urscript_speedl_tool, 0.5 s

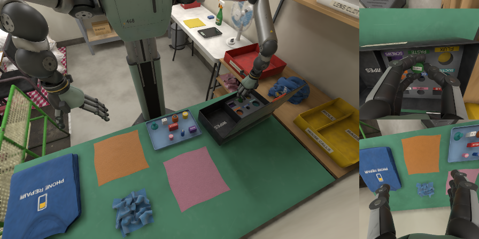R -339 464 343, 0 100 0, 93 0 36, 126, tips 0 -75 145, 23 74 147, 0 74 147, -23 74 147. L 397 727 719, -10 100 -2, 93 10 35, 22, tips 0 17 144, 23 4 142, 0 -23 147, -23 -1 145. Base. Camera 820, 0 81 59, 100 0 0

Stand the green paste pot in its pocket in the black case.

speedl(in_tool([0.000, 0.000, 0.000, 0.00, 0.00, 0.00]), a=5) # right
rq_move(0) # right
set_thumb([0.000, 0.000, 0.000]) # right
set_index([0.000, 0.000, 0.000]) # right
set_middle([0.000, 0.000, 0.000]) # right
set_ring([0.000, 0.000, 0.000]) # right
speedl(in_tool([0.000, 0.004, 0.019, 0.00, 0.00, 0.00]), a=5) # left
rq_move(240) # left
set_thumb([0.000, 0.000, 0.000]) # left
set_index([0.000, 0.000, 0.000]) # left
set_middle([0.000, 0.002, -0.002]) # left
set_ring([0.000, -0.003, 0.002]) # left
set_base([0.000, 0.000, 0.000])
